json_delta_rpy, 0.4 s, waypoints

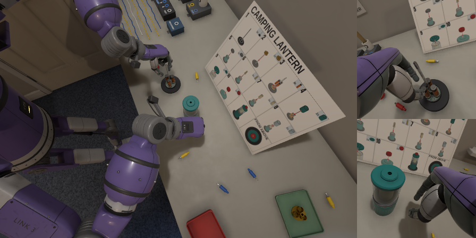R 522 -230 82, 7 19 -98, 95 -33 0, 10, tips 15 29 124, 15 65 125, 6 43 75, -10 40 66. L 513 20 89, 6 -20 -98, -95 -30 0, 11, tips 15 -29 124, 15 -65 125, 6 -44 74, -10 -40 66. Base. Camera 457 -393 681, 5 32 -94, 93 -37 -8

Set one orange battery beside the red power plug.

{"right": {"position": {"x": -0.2, "y": 0.4, "z": 0.0}, "rotation": {"roll": 0.7, "pitch": -0.1, "yaw": 0.4}, "thumb": {"thumb_x": 0.3, "thumb_y": 0.1, "thumb_z": 0.1}, "index": {"index_x": 0.0, "index_y": 0.3, "index_z": 0.0}, "middle": {"middle_x": -0.1, "middle_y": -0.1, "middle_z": 0.0}, "ring": {"ring_x": 0.0, "ring_y": -0.8, "ring_z": 0.5}}, "left": {"position": {"x": -0.2, "y": -5.9, "z": -23.3}, "rotation": {"roll": 0.2, "pitch": 0.2, "yaw": 0.0}, "grip": 0.09, "thumb": {"thumb_x": 0.0, "thumb_y": -3.0, "thumb_z": 0.0}, "index": {"index_x": 0.0, "index_y": 1.0, "index_z": 0.0}, "middle": {"middle_x": -0.8, "middle_y": 0.1, "middle_z": -0.1}, "ring": {"ring_x": 0.0, "ring_y": -0.7, "ring_z": -0.1}}, "base": {"forward": 0.0, "left": 0.2, "turn_left": 0.0}}
